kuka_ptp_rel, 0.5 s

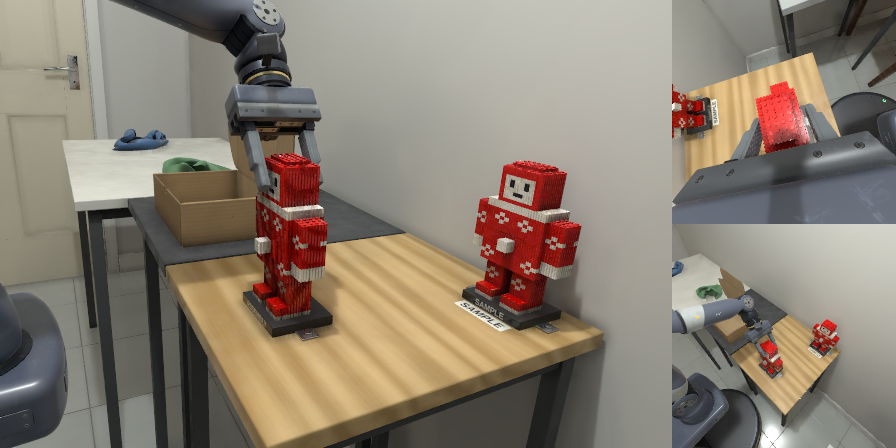R joints 3 16 91 -38 78 102, 431 -153 185, -6 -61 -79, -100 9 1, 60. Torso joints 355. Base. Camera 132 -676 321, 55 78 -30, 82 -56 6

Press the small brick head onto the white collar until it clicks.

PTP_REL {A1 -1.43, A2 -2.90, A3 -8.30, A4 0.98, A5 10.32, A6 -5.03}
GRIP(103.7)
